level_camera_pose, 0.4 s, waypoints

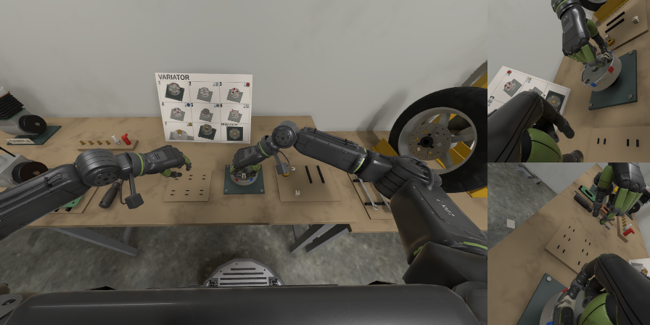R -1 493 328, -7 100 1, -100 -7 -3, 3, tips 18 33 106, 18 58 108, 6 45 63, -10 43 56, -22 42 51. L -202 443 315, 8 95 30, -79 24 -56, 8, tips 15 -31 124, 15 -63 125, 6 -44 74, -10 -40 66, -21 -39 60. Base. Head -1 51. Camera 1352, 0 78 62, 100 0 0
R500623332493600501400493497003t500500500i500500500m500500500r500500500l500500500 L450611329508595530421524444008t500500500i500500500m500500500r500500500l500500500 B500500500 E500500

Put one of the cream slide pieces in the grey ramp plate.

R500625332493600501400493497000t500505498i502490494m500499501r500499500 L450611329508595530420524444008i500499501
